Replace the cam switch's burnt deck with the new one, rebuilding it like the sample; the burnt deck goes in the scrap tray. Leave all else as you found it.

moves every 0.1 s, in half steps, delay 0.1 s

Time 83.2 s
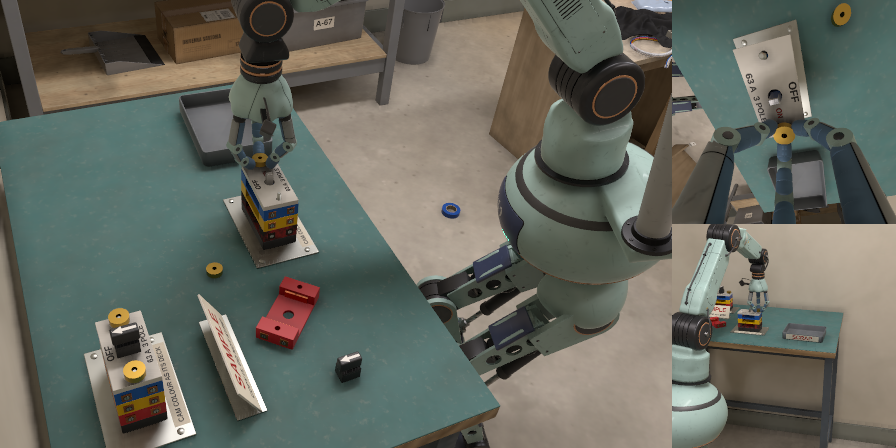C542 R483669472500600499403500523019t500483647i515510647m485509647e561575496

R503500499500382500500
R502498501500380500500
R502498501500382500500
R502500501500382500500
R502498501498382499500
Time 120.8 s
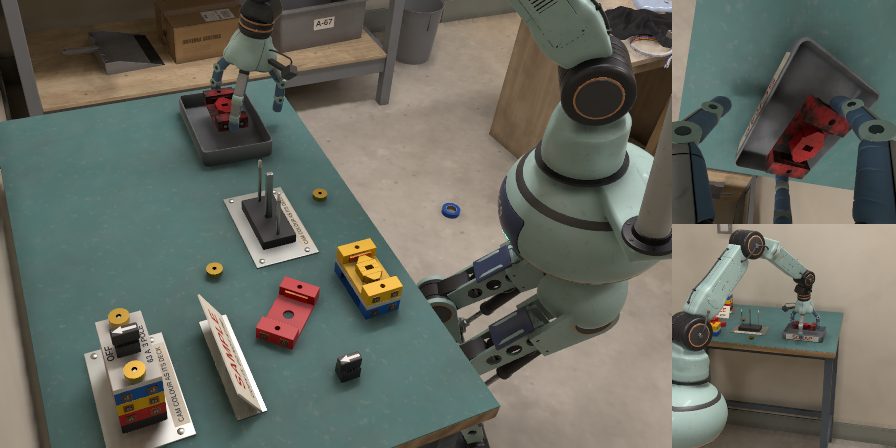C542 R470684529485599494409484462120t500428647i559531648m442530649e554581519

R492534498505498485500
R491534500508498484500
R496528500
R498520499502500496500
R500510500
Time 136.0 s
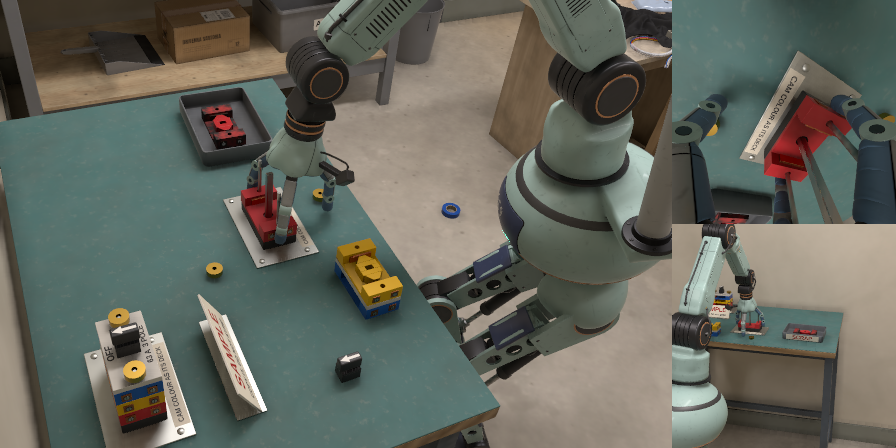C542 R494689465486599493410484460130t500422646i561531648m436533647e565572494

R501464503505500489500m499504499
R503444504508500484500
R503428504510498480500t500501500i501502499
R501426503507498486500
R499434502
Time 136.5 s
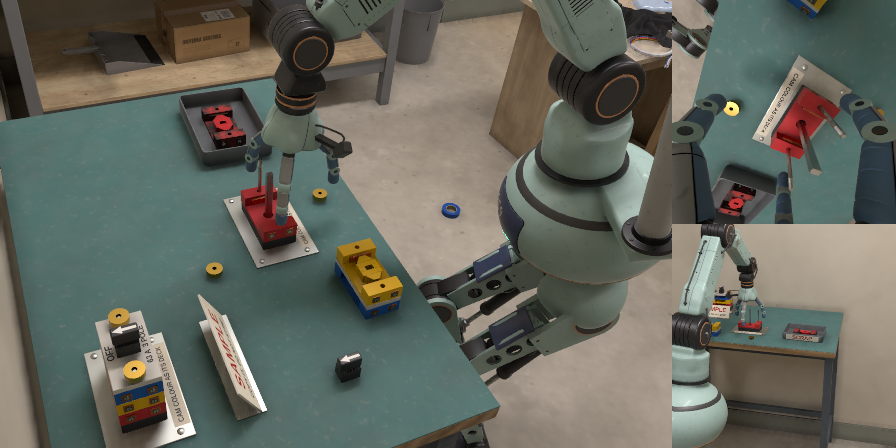C542 R495675466498600499409498458138t500423646i567538647m434538647e567571494

R502446501
R503460499
R500480500
R498494499
hold
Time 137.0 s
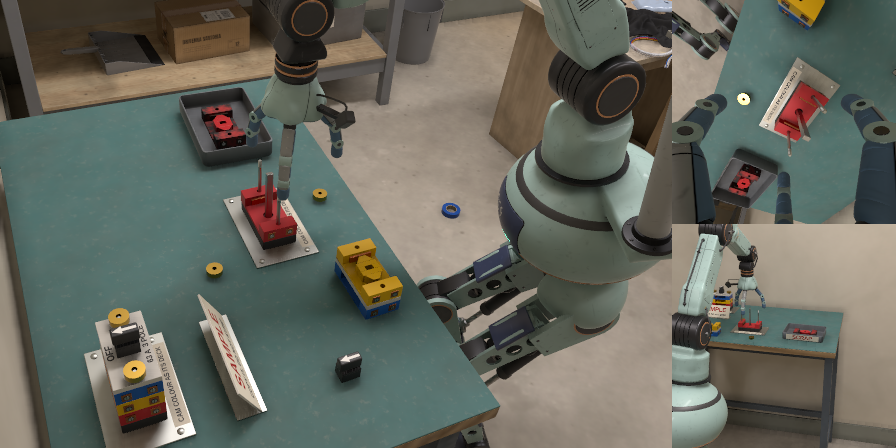C542 R495665466499600500409499458138t500423646i567539646m434538647e570569496

hold
Rt500507500i494496500m507496500
Rt500518504i483490504m519489504
Rt500519503i480488503m520489503
Rt500516502i480489502m520489502
Rt500509500i480489500m519489500
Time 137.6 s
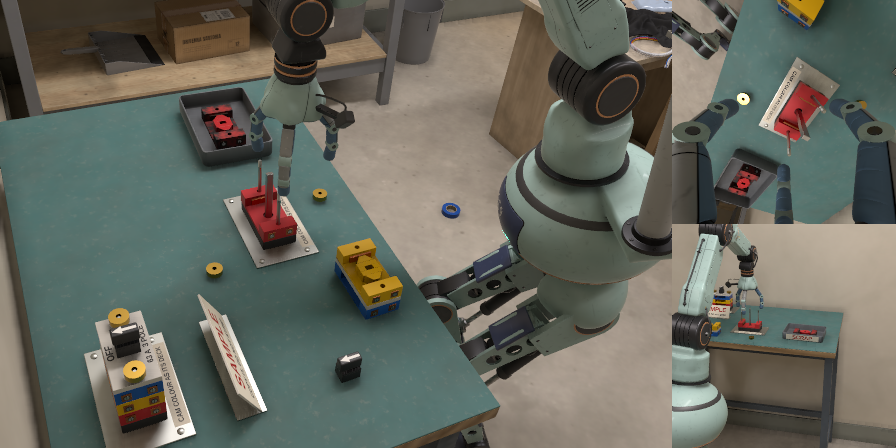C542 R495665466499600500409499458105t500439649i553530649m449529649e570569496

Rt500508499i483490500m517490500
Rt500507498i485491499m515491499
Rt500507497i486492499m515492498
Rt500504498i486492498m514492498
Ri487492498m513493498
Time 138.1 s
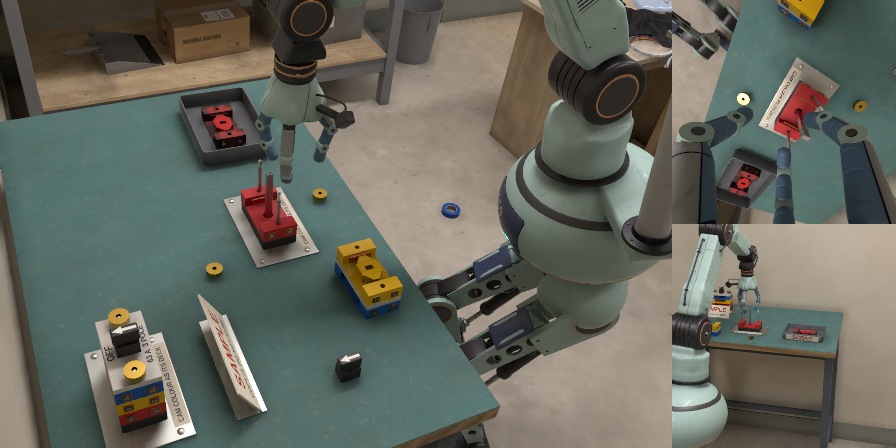C542 R495665466499600500409499458052t500454647i525514649m476514649e570569496

Ri490494498
Ri494497499
R499500502
R491500514
R481500531
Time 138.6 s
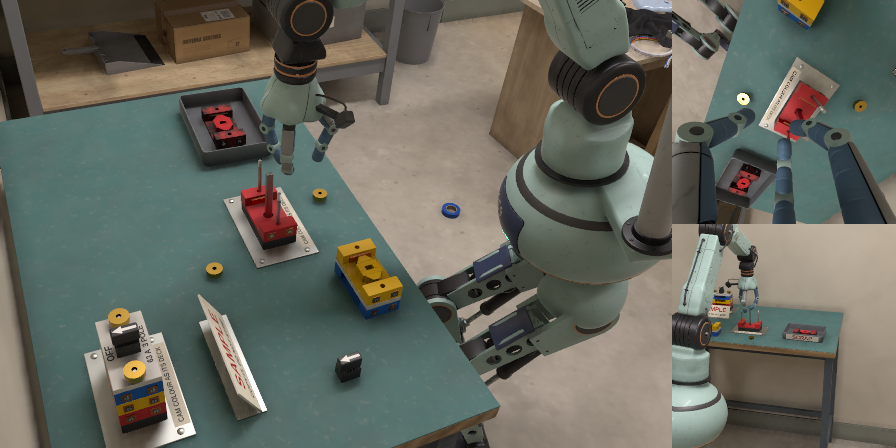C542 R495665466499600500409499458035t500455647i514508647m487508647e570569496

R464500556501502498500
R451500574
R444500584
R442502588
R445500587
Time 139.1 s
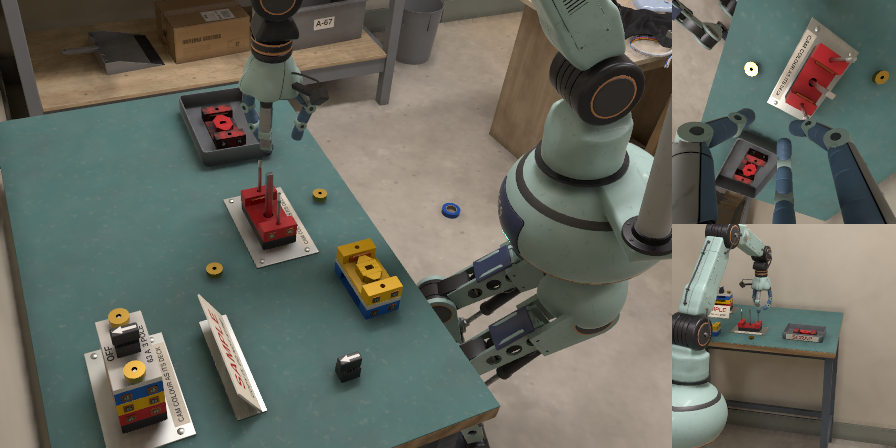C542 R485665482500600500409500459035t500455646i513508647m487508647e564572500

R444500589502502501500
R443502586
R442502588500502500500
R442500588
R445504587
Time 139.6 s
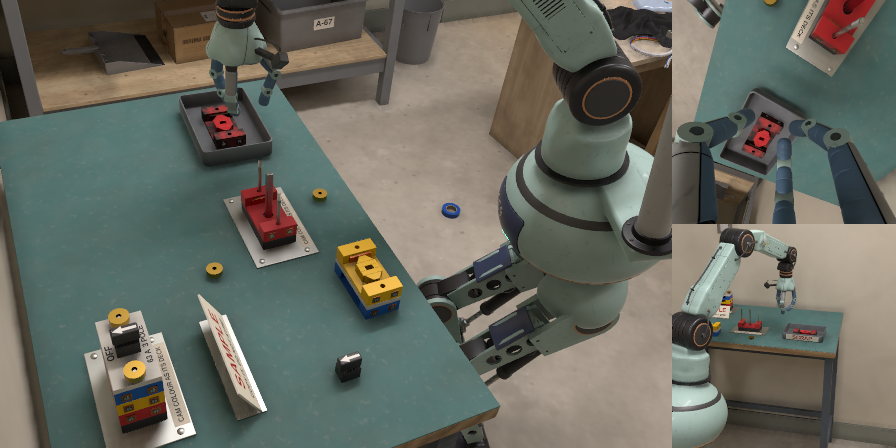C542 R470665505501600500408500460035t500455646i513508647m487508647e554581508

R450518576
R459534562502502501500
R474560541
R489580519
R496572505
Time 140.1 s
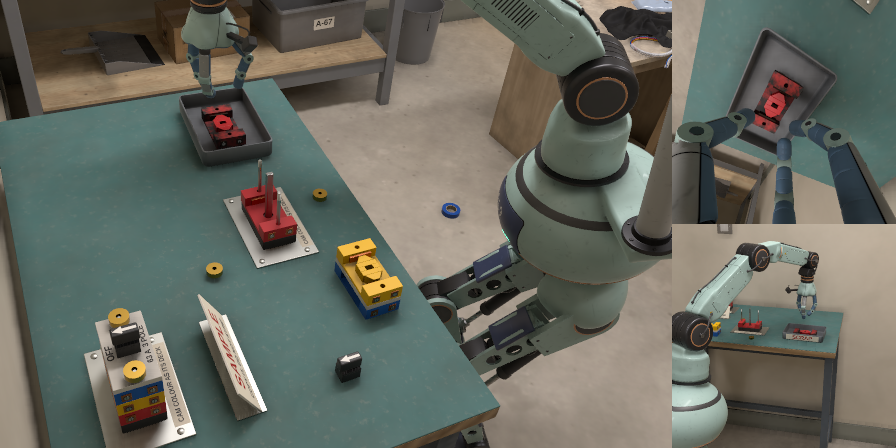C542 R458672524501600500408501461035t500455646i513508647m487508647e543595516

R500546500
R500522500
hold
hold
hold
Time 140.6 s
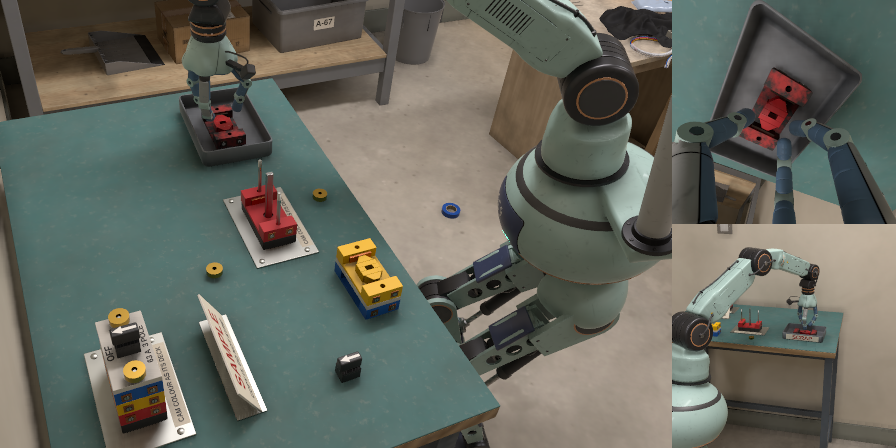C542 R458683525500600500408500461035t500455646i513508647m487508647e541598516

hold
R501512498
R503526499
R503532499
R501528498
R501518498
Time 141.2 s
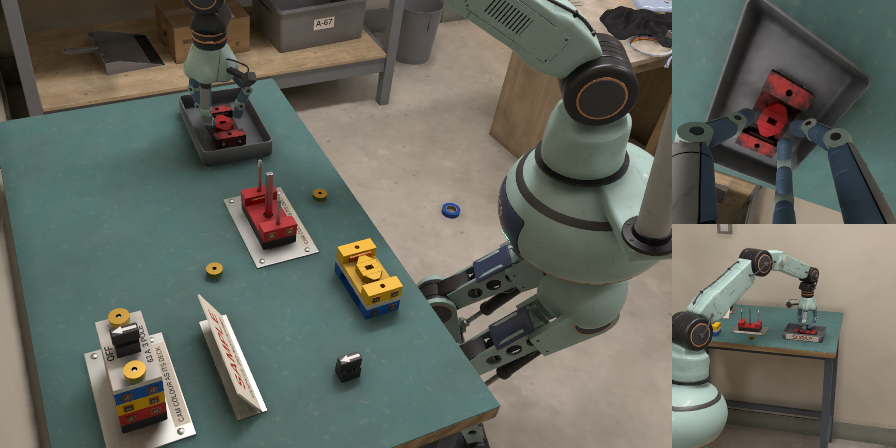C542 R458688524500600500408500461035t500455646i513508647m487508647e540599516

R500506500499500502500
hold
hold
Rt500505500i498499500m502499500
hold
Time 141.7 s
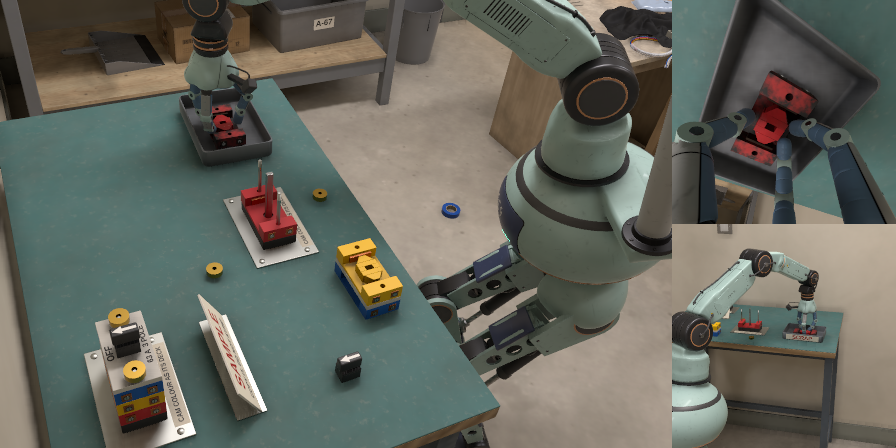C542 R458690524500600500408500461035t500455646i513508647m487508647e540600516

Rt500505500i498499500m502499500
Rt500504500i498499500m502499500
Rt500504500i498499500m502498500
Rt500504500i498498500m502498500
Rt500504500
Rt500505500i499497500m502497499
Ri498496499m503496498
Rt500507499m503495498
Ri497495498
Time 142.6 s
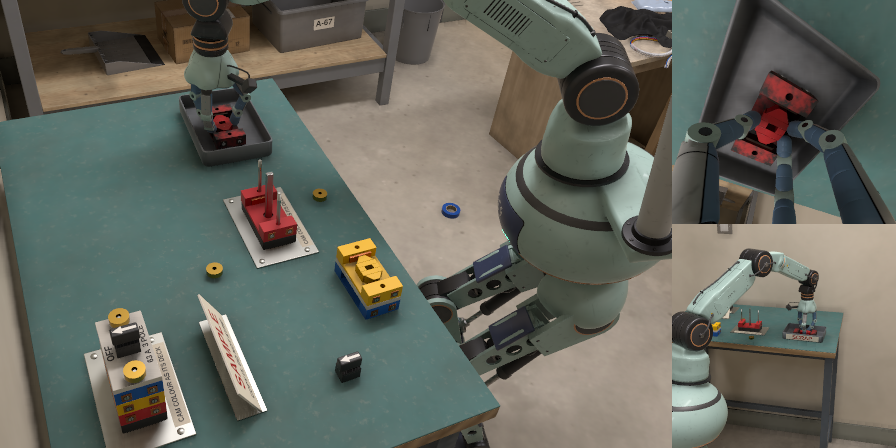C542 R458690524500600500408500461025t500462647i510506648m490506647e540600516

Rm503495498
R500498500
R500484500
R500468500
R500452500
R500438500
R502416496
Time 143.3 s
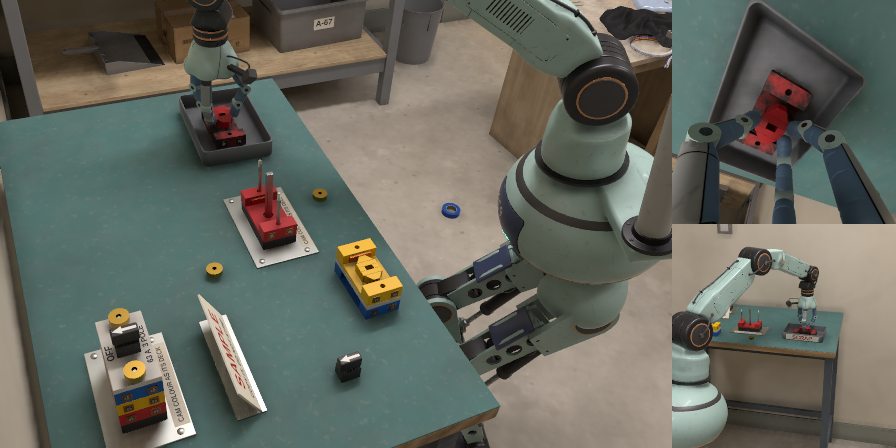C542 R458682524499600500408499461025t500462648i510506648m490506647e542596516

R503404488
R514414462
R528442433501498498500
R535470413
R540488404500498500500
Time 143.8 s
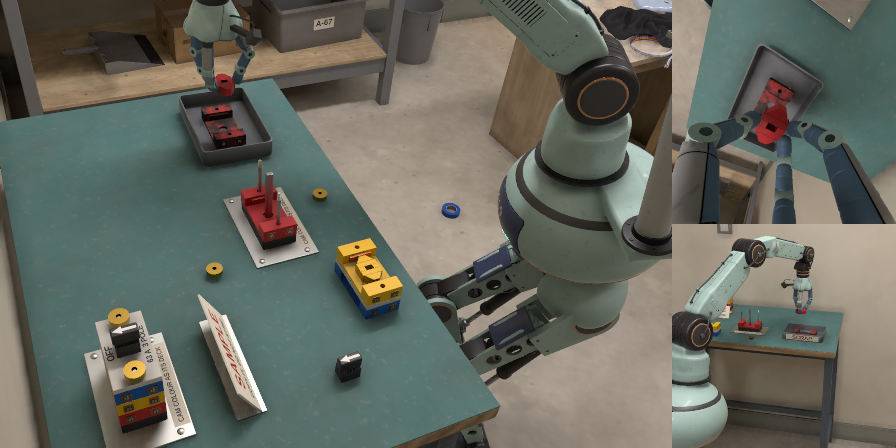C542 R461663516499600500408500461025t500462648i510506648m490506647e547588512

R541498400
R541500400
R540500397
R540500397
R541500400498498499500
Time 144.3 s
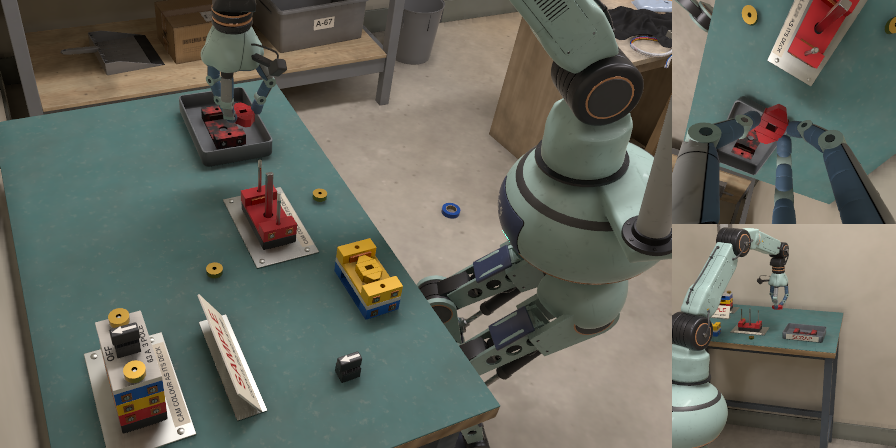C542 R472661490499600500408499460025t500462648i510506648m490506647e556579502

R541500402
R537500409500498500500
R532500420
R522506446
R510510474
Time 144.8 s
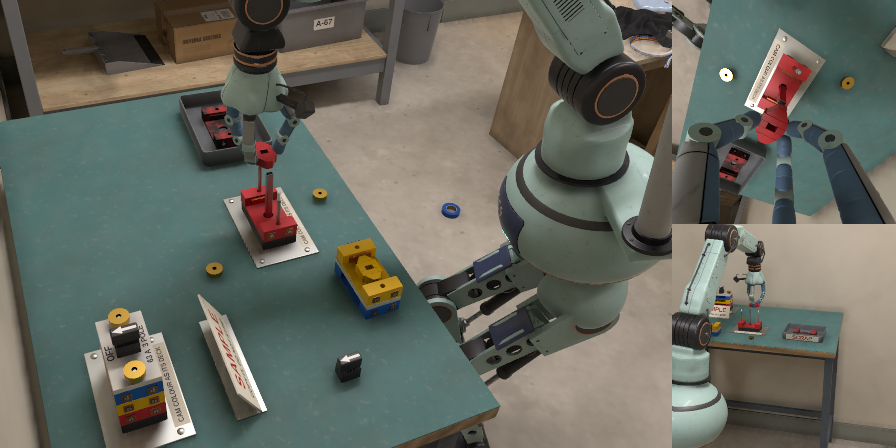C542 R482661464499600501409499459025t500462648i510506648m490506647e561576493

R503508493
hold
R500500500
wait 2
R500504500498500499500
R502506501
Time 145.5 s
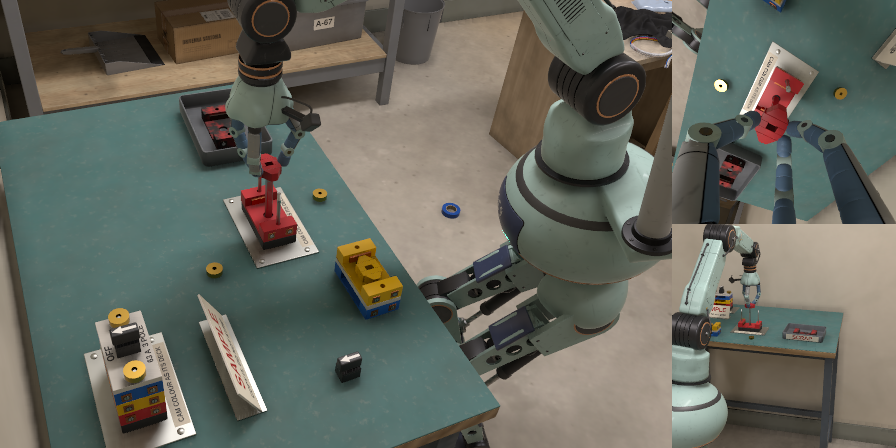C542 R484663461499600500409499459025t500462648i510506648m490506647e561576491

R501508503
R499508502
R500510500
R500510500
hold
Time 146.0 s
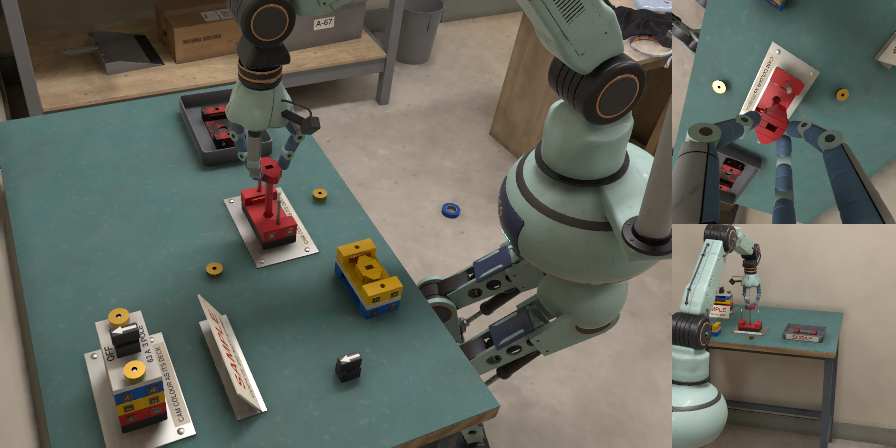C542 R484665461500600499409499459025t500462648i510506648m490506647e561577492

R500502500
hold
hold
hold
R500516500
R500532500
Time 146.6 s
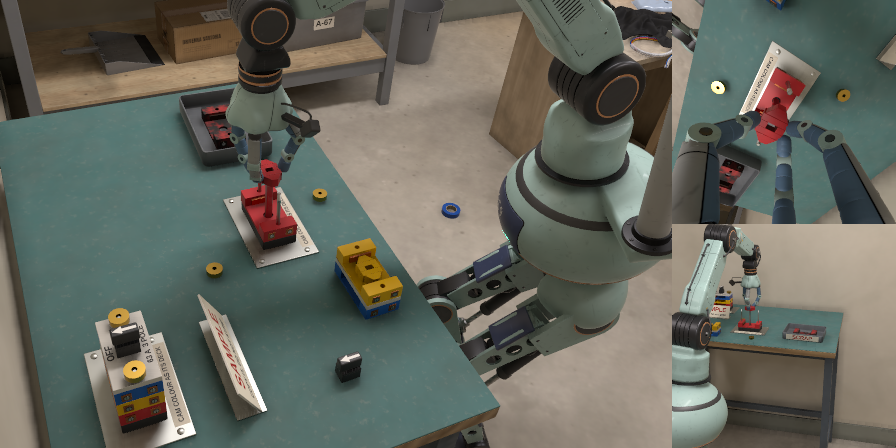C542 R484666461500600499409499459025t500462648i510506648m490506647e561577491

R500550500498500499500
R500560500
R500564500
R500558500497500501500
R500544500
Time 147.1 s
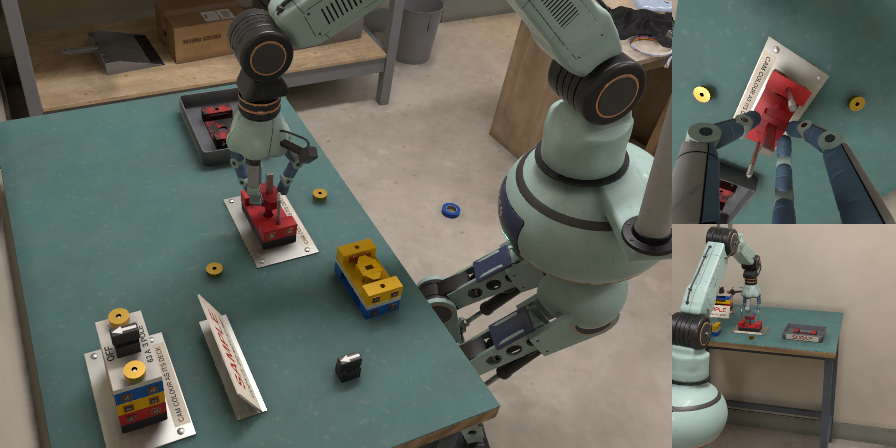C542 R484679461500600499409499459025t500462648i510506648m490506647e557580490

R500528500
R500512500
R500504500
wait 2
Rt500503499i499500499m501498499
Rt500499500i499500500m501500500
Rt500498500i502501500m498501500
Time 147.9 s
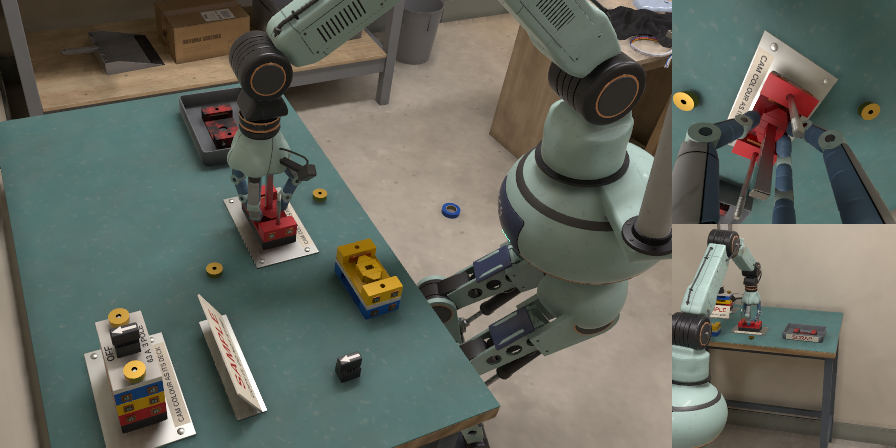C542 R484686461500600497409499459025t500461647i510506647m490506647e555582490

Rt500496500i504502500m496502500
Rt500491499i515508499m485508499
R500496500t500480499i529516499m470517499
R500482500t500473499i536520499m464520499
R500464500502500501500t500468499i542523498m459523498
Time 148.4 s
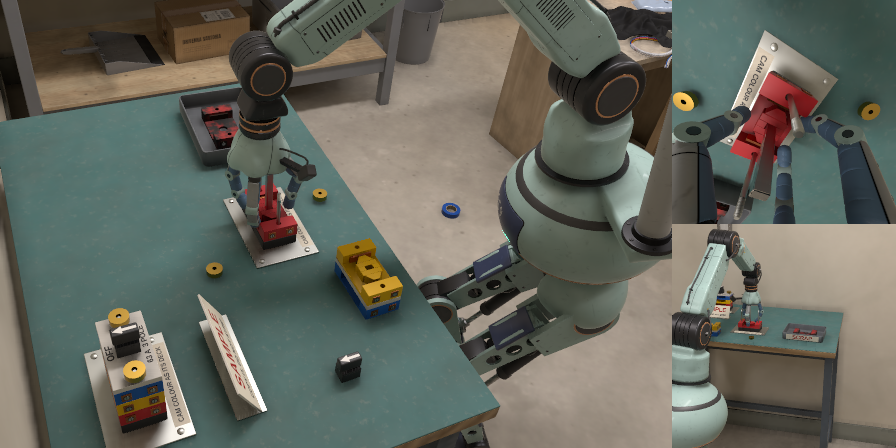C542 R484685461500600497409499459066t500445647i529517647m471517647e555582490

R500434500i535520498m468518499
R500412500502500501500i520511498
R504418497t500498500i507504500m492504500
R512438493503500499500t500502500
R536464480t500505500
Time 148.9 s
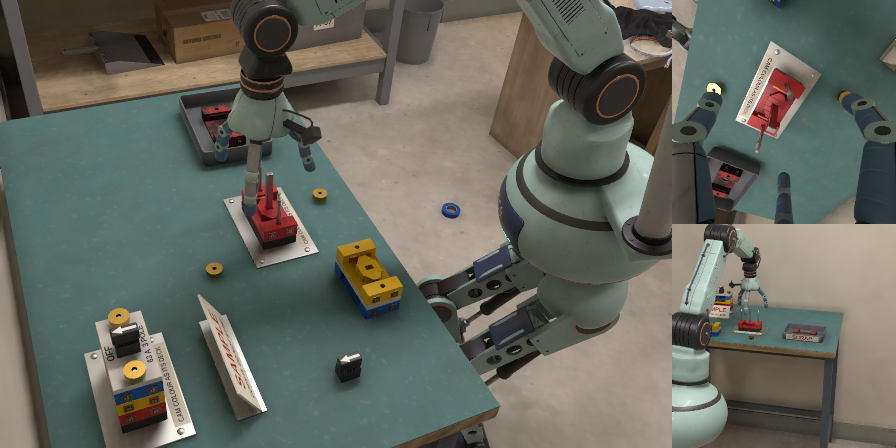C542 R484667461499600499409499459142t500418646i568539646m433539647e561577491

R562488468t500504500i499500500
R583498458
R591500455
R594500452
R594498452
